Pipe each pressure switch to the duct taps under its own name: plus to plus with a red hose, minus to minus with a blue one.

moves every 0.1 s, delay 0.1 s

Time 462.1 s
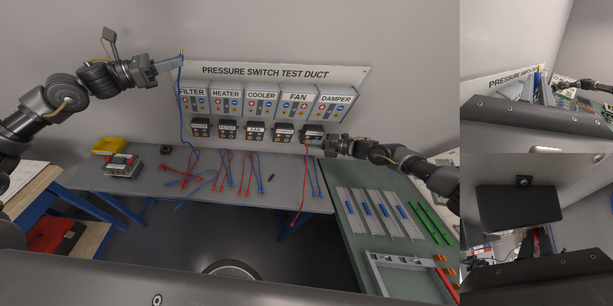C549 R591632381425538554542591496012e637577282 L465538370594488532533500405012e360565299 E506549

hold
hold
R500500499500500500516
hold
hold
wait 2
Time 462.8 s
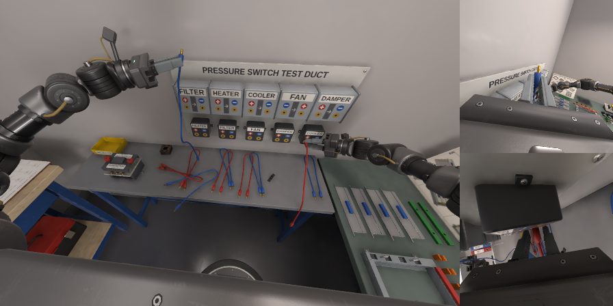C549 R591632381424538554542591496028e637577282 L465538370594488532533500406012e360565300 E506549

hold
R501499499 L501500499
R504497494 L507500492
R508494486500499500500 L515500484
R515489476 L524499475499500500500
R518482467499499499500 L532499468
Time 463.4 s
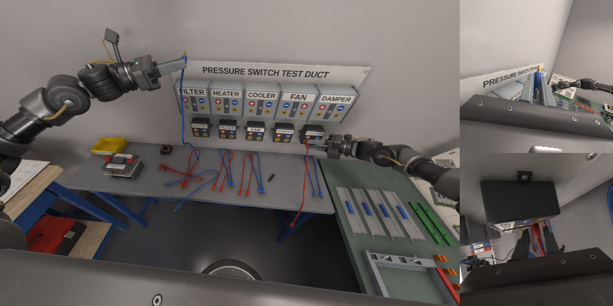C549 R593631377424538553542591496028e640576280 L469538366594488533533500406012e361565299 E506549

R518472455499499498500 L545500458497502500500
R513466448499498498500 L555500452495503499500
R508462447499498498500 L563501451492504499500e530502532
R504463452499498498500 L567502454491505499500e541500539
R501468462 L569504459489506499500e552498543
